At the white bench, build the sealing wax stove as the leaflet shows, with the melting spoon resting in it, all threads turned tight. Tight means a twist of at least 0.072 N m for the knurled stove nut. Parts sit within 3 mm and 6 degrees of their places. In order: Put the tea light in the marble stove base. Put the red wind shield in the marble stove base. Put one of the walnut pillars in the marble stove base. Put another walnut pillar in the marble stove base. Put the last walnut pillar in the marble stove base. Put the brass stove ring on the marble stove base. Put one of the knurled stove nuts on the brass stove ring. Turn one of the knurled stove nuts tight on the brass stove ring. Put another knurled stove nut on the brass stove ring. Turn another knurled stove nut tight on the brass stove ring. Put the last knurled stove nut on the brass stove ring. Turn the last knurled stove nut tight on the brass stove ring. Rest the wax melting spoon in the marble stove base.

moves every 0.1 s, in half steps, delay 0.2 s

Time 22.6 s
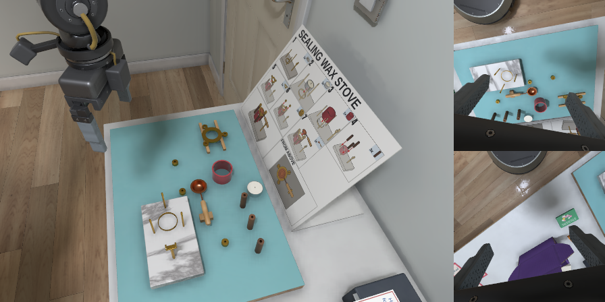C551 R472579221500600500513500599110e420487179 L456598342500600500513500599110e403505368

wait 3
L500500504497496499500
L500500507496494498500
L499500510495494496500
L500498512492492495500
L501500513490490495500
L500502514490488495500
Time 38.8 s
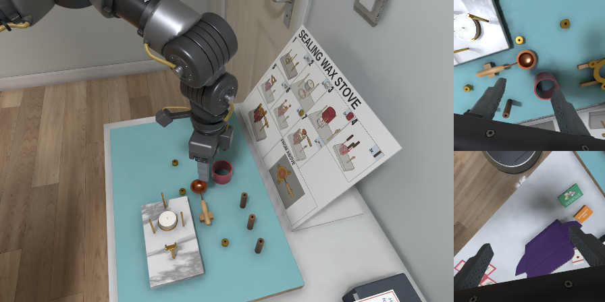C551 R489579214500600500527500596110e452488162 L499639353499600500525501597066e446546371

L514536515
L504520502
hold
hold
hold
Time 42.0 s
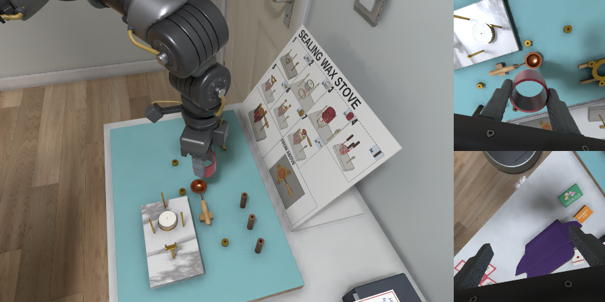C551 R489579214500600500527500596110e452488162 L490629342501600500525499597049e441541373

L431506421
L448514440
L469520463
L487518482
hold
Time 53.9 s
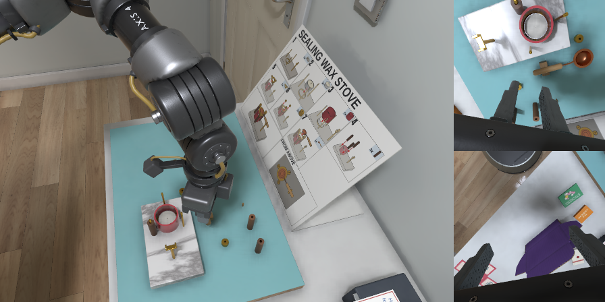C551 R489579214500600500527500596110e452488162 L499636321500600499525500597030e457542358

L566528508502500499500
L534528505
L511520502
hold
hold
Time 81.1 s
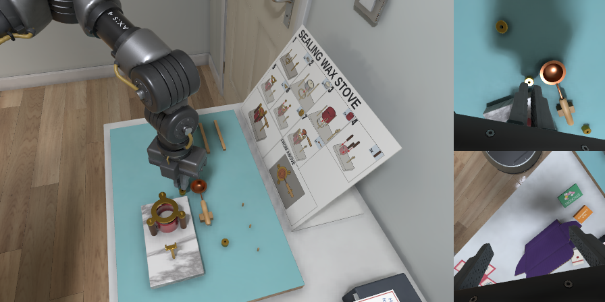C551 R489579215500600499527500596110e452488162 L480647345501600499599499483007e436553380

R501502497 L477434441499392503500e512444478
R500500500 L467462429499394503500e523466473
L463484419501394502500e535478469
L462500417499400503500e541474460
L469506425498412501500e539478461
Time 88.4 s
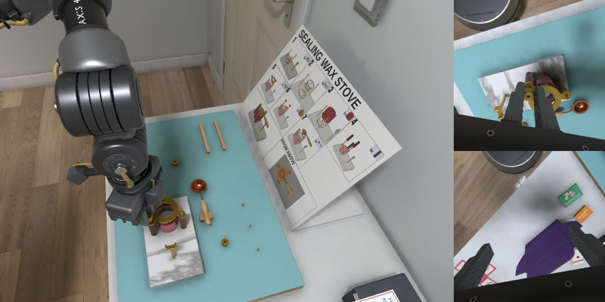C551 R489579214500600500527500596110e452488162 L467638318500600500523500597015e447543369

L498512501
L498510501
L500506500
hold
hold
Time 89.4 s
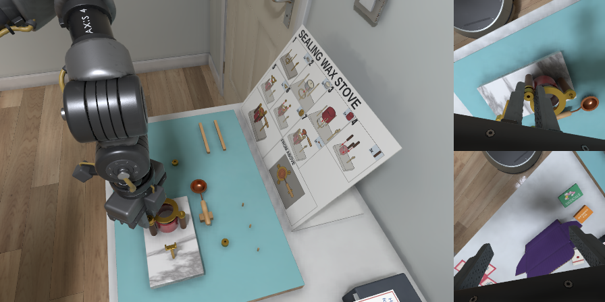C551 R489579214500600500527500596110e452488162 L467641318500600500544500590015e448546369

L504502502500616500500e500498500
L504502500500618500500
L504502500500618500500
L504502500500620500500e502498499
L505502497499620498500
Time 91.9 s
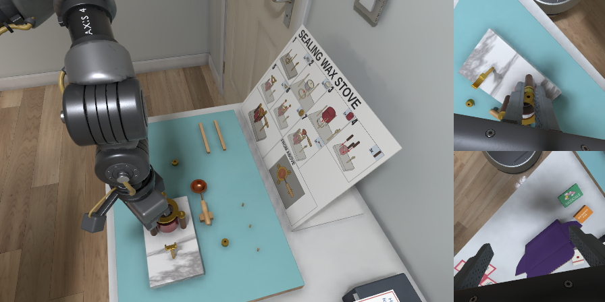C551 R489579214500600500527500596110e452488162 L467641317500600500436500577015e449543367

L500500500500504500500
hold
hold
L500500500500484500510
L501500497500464500506
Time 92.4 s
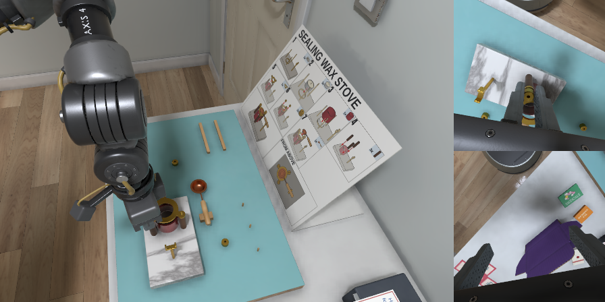C551 R489579214500600500527500596110e452488162 L467641317500600500455500589015e449543368

L503500498500428500500e504500495
L503500498500396500500
L503500498500380500500e502498499
L503500498500376500500
L504500500500374500500
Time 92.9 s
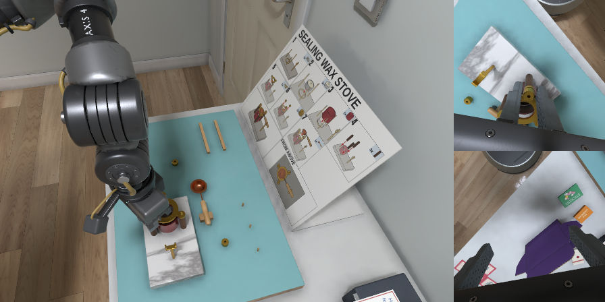C551 R489579214500600500527500596110e452488162 L468641317500600500414500550021e450543367

L504500502500374500500e500500500
L502500503500374500500
L502500503500374500500
L501500502500376500500e498500504
L502500503500376500500
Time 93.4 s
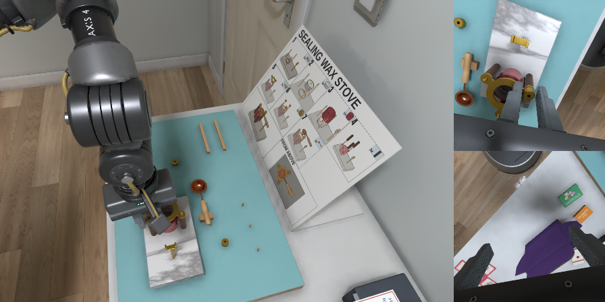C551 R489579214500600500527500596110e452488162 L469641317500600500417500445021e449544367

L501498502500376500500
L499500503500374500500e498502501
L499500503500376500500
L498500504500374500500
L497500502500374500500e499498498
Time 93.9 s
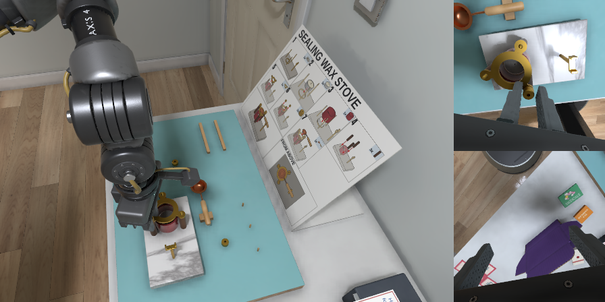C551 R489579214500600500527500596110e452488162 L469641317500600500501500400021e449544368

L497500499500376500500
L497498499500374500500
L497500499501374502500
L497500499501374502500e501500502
L499500498500374500500
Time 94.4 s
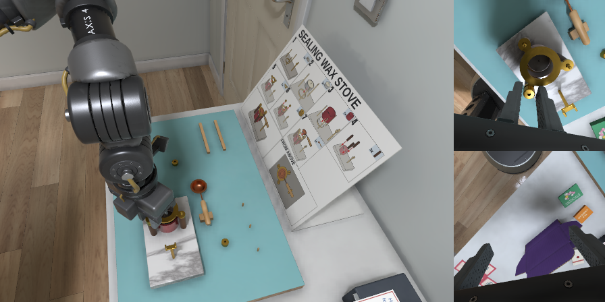C551 R489579214500600500527500596110e452488162 L468641318500600500590500456021e448545369

L499500498500374500500e500496500
L499500498500374500500
L500500500500374500500
L502500499500376500500e499500503
L502500499500390500500
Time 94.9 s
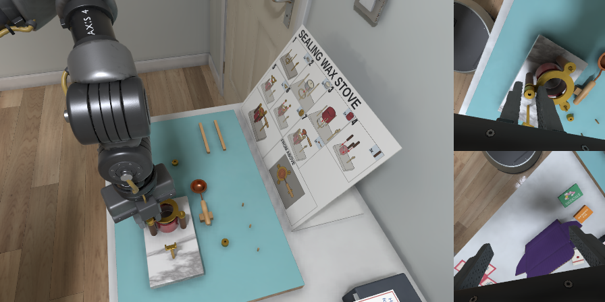C551 R489579214500600500527500596110e452488162 L468641318500600500579500561021e449545368

L499498498500414500487
L499498498500478500500
L500500500500546500500
L500500500500594500500e500496500
L500500500500614500500
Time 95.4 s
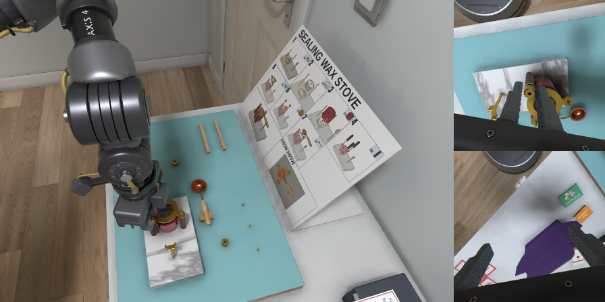C551 R489579214500600500527500596110e452488162 L468641318500600500519500598015e449546369

L500500500500622500500
L500500500500620500500e501496497
L500500500500622500500
L499500498500622500500
L499500498500622500500e500498500
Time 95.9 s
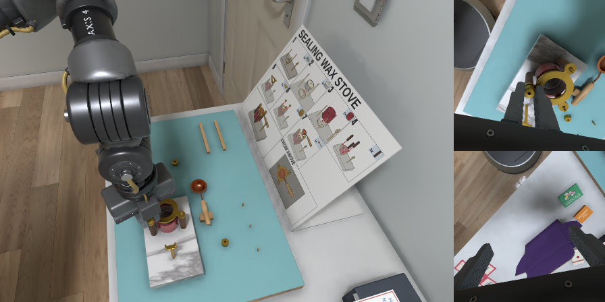C551 R489579214500600500527500596110e452488162 L468641318500600500588500547015e449545368

L499500498500622500500
L499500498500622500500
L499500498500622500500e500498500
L499500498500622500500
L499500498500622500500
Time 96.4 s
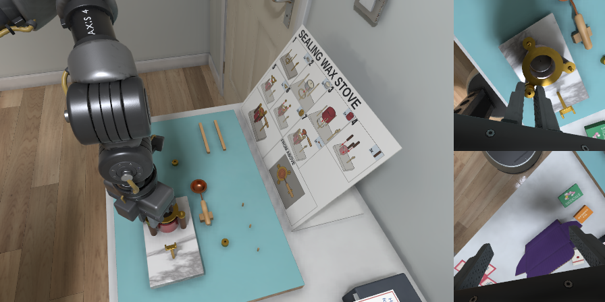C551 R489579214500600500527500596110e452488162 L468641318500600500583500444015e449545368

L499500498500622500500e500498500
L499500498500620500500
L499500498500622500500e500496500
L500500500500622500500
L500500500500624500500e500498500
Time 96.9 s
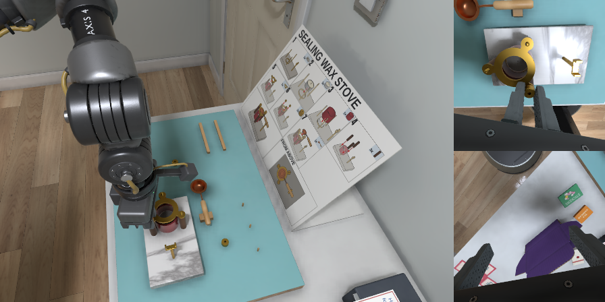C551 R489579214500600500527500596110e452488162 L468641318500600500490500400015e449544368

L500500500500624500500
L500500500500622500500e501496497
L500500500500622500500
L500500500500622500500
L500500500500622500500e500498500
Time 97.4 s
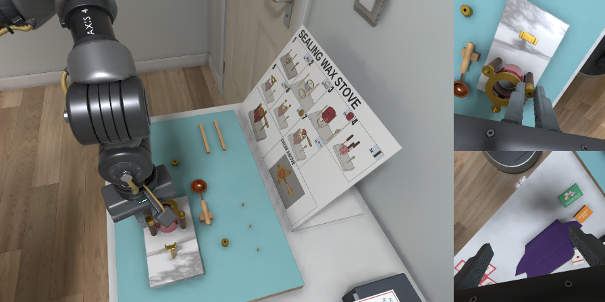C551 R489579214500600500527500596110e452488162 L468641317500600500408500462015e449544368

L500500500500620500500
L500500500500620500500
L500500500500608500500e501498497
L500500500500590500500
L500500500500554500500
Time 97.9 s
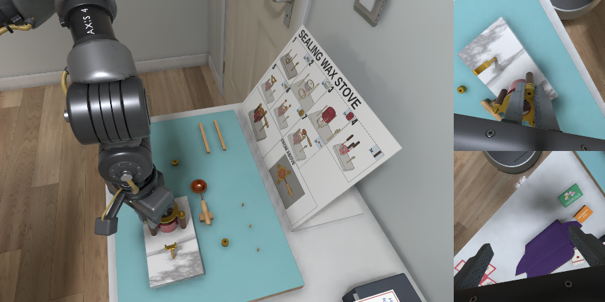C551 R489579214500600500527500596110e452488162 L468641317500600500429500570015e449544368

hold
L500500500500504500500
hold
hold
L500500500500486500510
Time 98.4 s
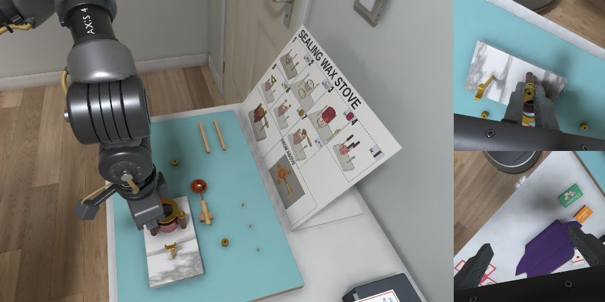C551 R489579214500600500527500596110e452488162 L468641317500600500455500589015e449543368

L500500500500466500507
L500500500500432500500
L500500500500404500500e501498497
L500500500500386500500
L499500498500382500500
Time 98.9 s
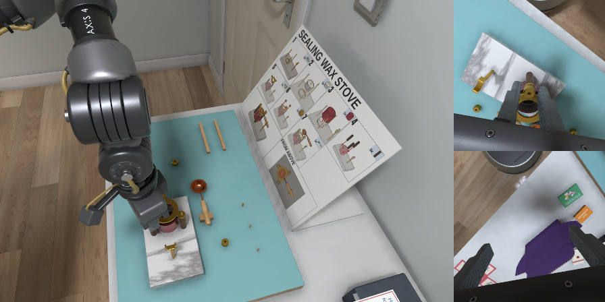C551 R489579214500600500527500596110e452488162 L468641317500600500435500576023e449544368

L499500498500384500500e502502499
L498500501500384500500
L500500500500384500500e500498500
L500500500500384500500
L500500500500382500500
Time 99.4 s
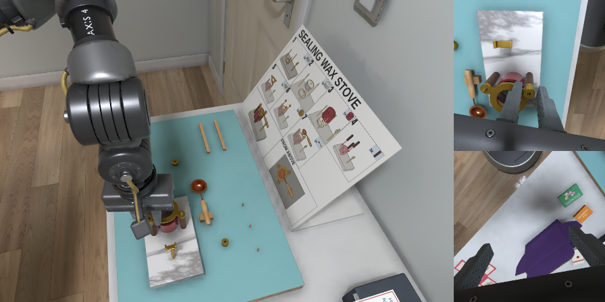C551 R489579214500600500527500596110e452488162 L468641317500600500401500485022e449544368

L500500500500382500500e500500500
L500500500500382500500
L500498500500382500500
L500500500500384500500e500500500
L500500500500384500500
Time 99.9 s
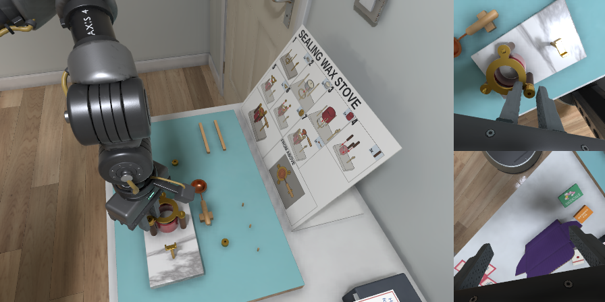C551 R489579214500600500527500596110e452488162 L468641317500600500463500407022e449544368

L500500500500384500500
L500500500500384500500e500500500
L500498500500384500500
L500498500500384500500
L499500498500384500500e502500499
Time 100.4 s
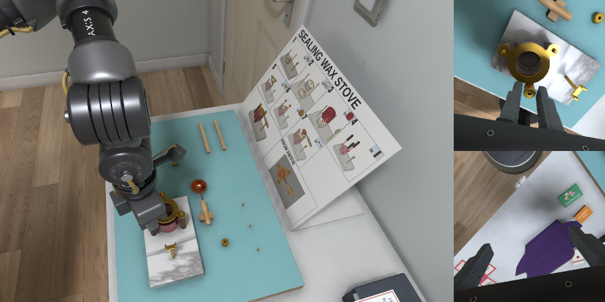C551 R489579214500600500527500596110e452488162 L468641318500600500561500421022e449545368

L499500498500384500500
L500500500500384500500
L500500500498384501500e498500501
L500500500498384501500
L500500500500382500500
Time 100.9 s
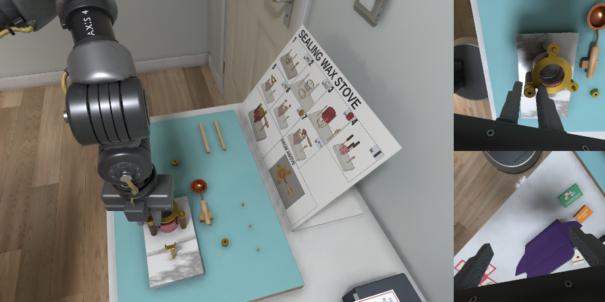C551 R489579214500600500527500596110e452488162 L468641317500600500599500512022e449545368

L500500500501384502500
L500500500500384500500e500500500
L500500500500396500500
L497500499500420500486
L497500499500484500500
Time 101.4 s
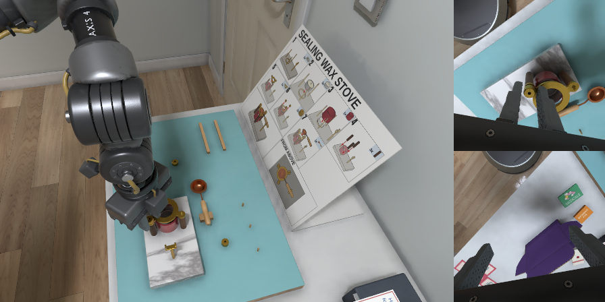C551 R489579214500600500527500596110e452488162 L469641318500600500541500591022e449546368

L500500500500548500500e501494497
L500500500500592500500
L502500499500612500500
L502500499500622500500
L502500499500622500500e502498496
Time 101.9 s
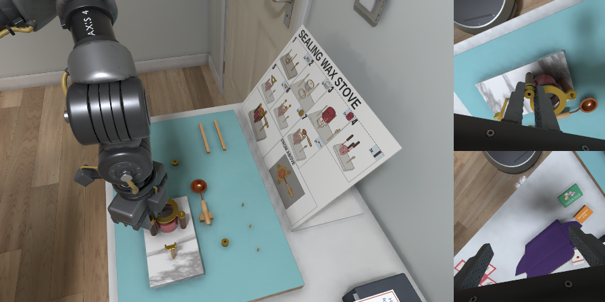C551 R489579214500600500527500596110e452488162 L468641318500600500550500586015e449545368

L501500497500622500500
L499500498500622500500e501494497
L499500498500622500500
L499500498500622500500
L499500498500622500500e499498503
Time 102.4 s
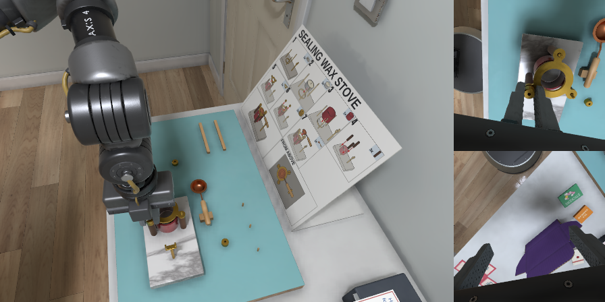C551 R489579214500600500527500596110e452488162 L468641318500600500600500507015e449545368

L499500498500622500500
L499500498500622500500
L499500498500624500500e500496500
L497500499500622500500
L497500499500622500500
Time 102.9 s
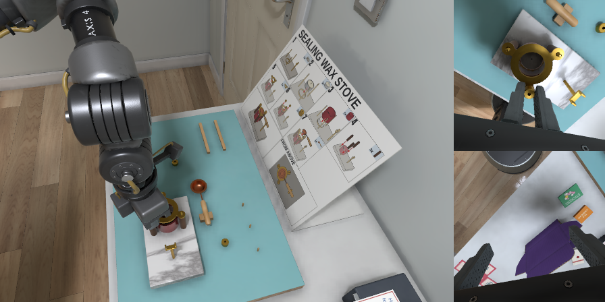C551 R489579214500600500527500596110e452488162 L469641318500600500543500410015e449545368

L497500499500622500500e498496501
L497500499500624500500
L497500499500622500500
L498500501500622500500
L498500501500622500500e501496497
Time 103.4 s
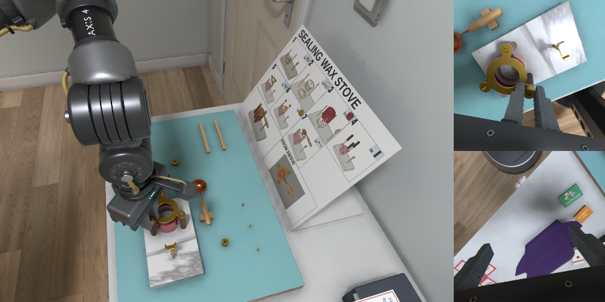C551 R489579214500600500527500596110e452488162 L469641317500600500450500414015e449544368

L498500501500622500500
L498500501500622500500
L498500501500622500500
L498500501500622500500e501494497
L500500500500618500500
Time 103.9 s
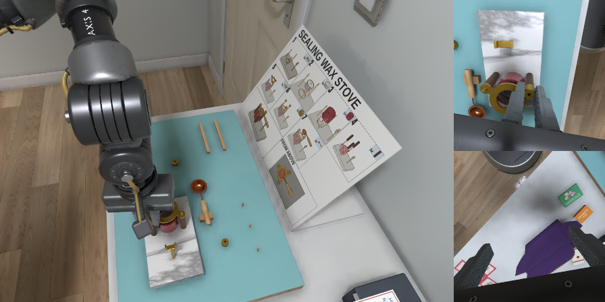C551 R489579214500600500527500596110e452488162 L468641317500600500400500504015e449544368

L500500500500608500500
L500500500500590500500
L500500500500554500500
hold
hold
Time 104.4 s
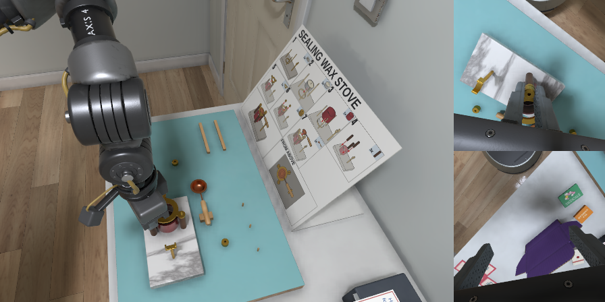C551 R489579214500600500527500596110e452488162 L468641317500600500447500585015e449544368

hold
L500498500500486500510
L500500500500468500507
L500500500500434500500e501494497
L500500500500402500500
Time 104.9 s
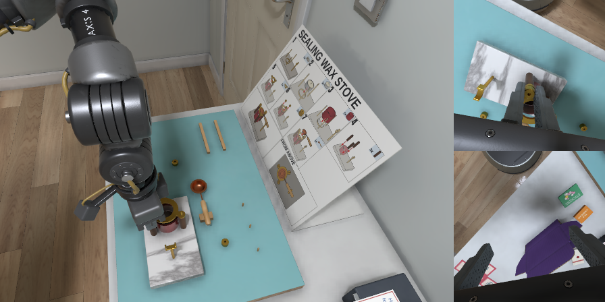C551 R489579214500600500527500596110e452488162 L468641317499600500452500588015e449544368

L500498500502386499500
L500500500500384500500
L500500500500384500500e500500500
L500500500500382500500
L500498500500382500500
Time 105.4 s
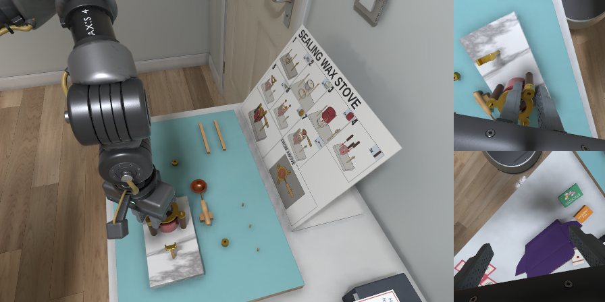C551 R489579214500600500527500596110e452488162 L468641317500600500403500526022e449544368

L500500500500384500500e498498501
L500500500500384500500
L500500500500384500500
L499500498500384500500
L500500500500384500500e500496500
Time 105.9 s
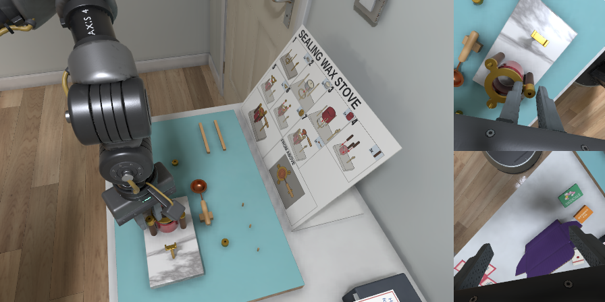C551 R489579214500600500527500596110e452488162 L468641318500600500429500430022e449544368

L500498500500382500500
L500498500501384502500
L499500498501384502500
L500500500500384500500e500500500
L500500500500384500500
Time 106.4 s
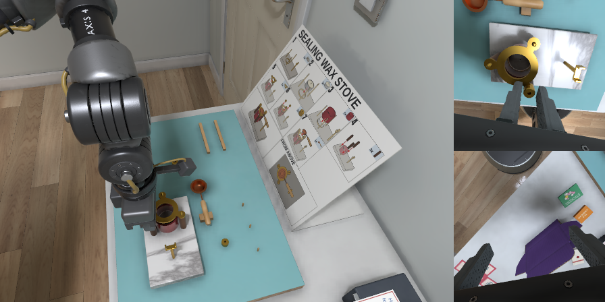C551 R489579214500600500527500596110e452488162 L468641317500600500534500406022e449545368

L500500500500384500500
L500500500500382500500e500500500
L500500500500382500500
L500500500500382500500
L500500500500384500500e500500500
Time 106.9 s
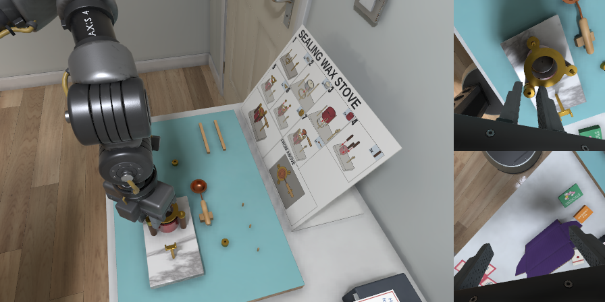C551 R489579214500600500527500596110e452488162 L468641317500600500596500471022e449545368

L498500501500384500500
L500500500500384500500
L499498498500382500500e500500500
L499500498498384501500
L500500500498396501500
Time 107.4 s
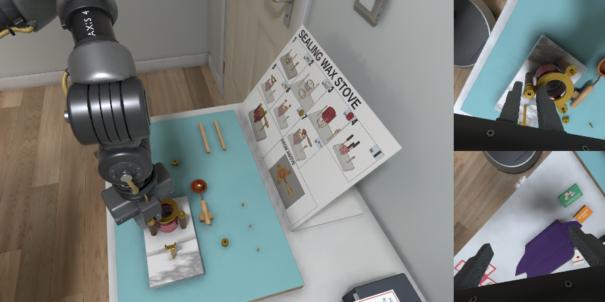C551 R489579214500600500527500596110e452488162 L468641318500600500567500575022e449545368

L500500500500420500486
L500500500500482500500e502494496
L500500500500548500500
L500500500500594500500
L500500500500614500500
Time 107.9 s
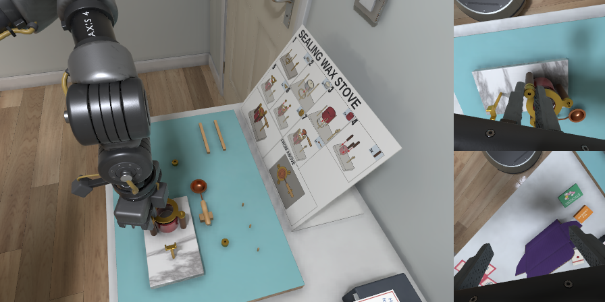C551 R489579214500600500527500596110e452488162 L468641318500600500511500599015e449546368

L500500500500620500500e501496497
L500500500500620500500
L500500500500622500500
L499500498500622500500e502498499
L499500498500622500500
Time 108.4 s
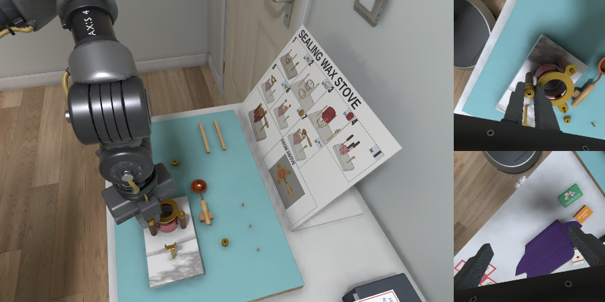C551 R489579214500600500527500596110e452488162 L468641318500600500588500548015e449545368

L499500498500622500500
L499500498500624500500e500496500
L499500498500622500500
L499500498499624498500
L499500498499622498500e498498501
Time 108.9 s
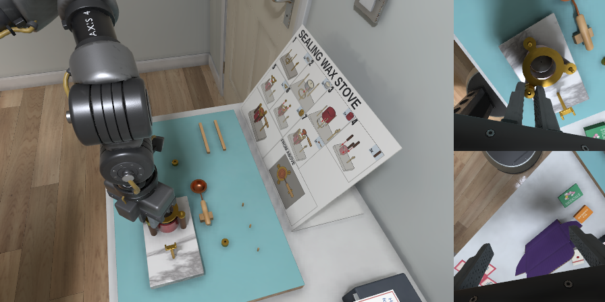C551 R489579214500600500527500596110e452488162 L468641318500600500584500445015e449545368

L499500498500622500500
L499500498500620500500
L499500498500622500500e500498500
L499500498500622500500
L500500500500624500500
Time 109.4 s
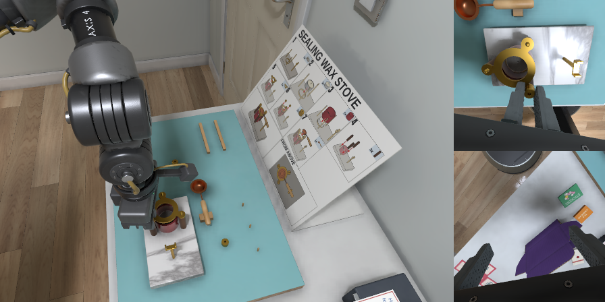C551 R489579214500600500527500596110e452488162 L468641318500600500491500400015e449545368

L498500501500622500500e498498501
L498500501500622500500
L500500500500624500500
L500500500500622500500e500496500
L500500500500620500500
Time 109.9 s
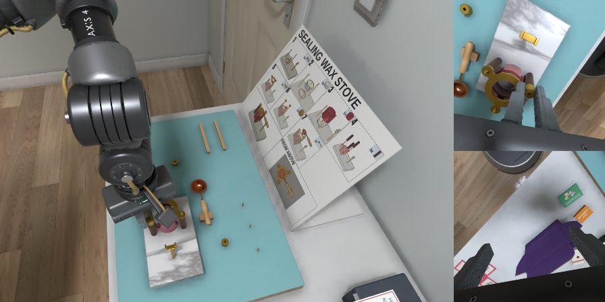C551 R489579214500600500527500596110e452488162 L468641317500600500408500462015e449544368

L500500500500620500500
L500500500500620500500e500498500
L500500500500608500500
L500500500500590500500
L500500500500554500500
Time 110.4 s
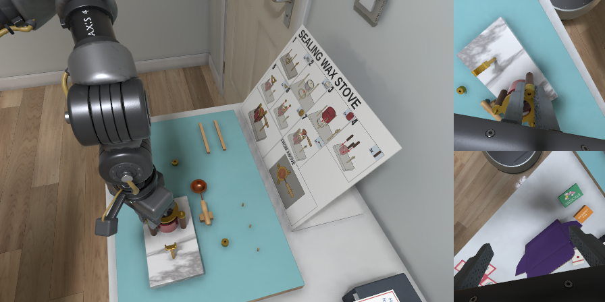C551 R489579214500600500527500596110e452488162 L468641317500600500422500563015e449544368

L500500500500520500500
hold
hold
L500500500500486500510
L500500500500468500507
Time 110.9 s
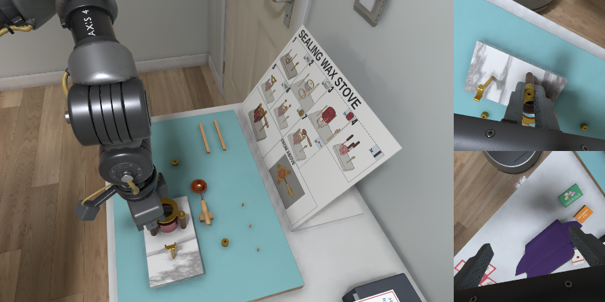C551 R489579214500600500527500596110e452488162 L468641317500600500455500589015e449544368

L500500500500434500500e501496497
L500500500500404500500
L500498500500386500500
L499498498500382500500e500500500
L500500500500384500500
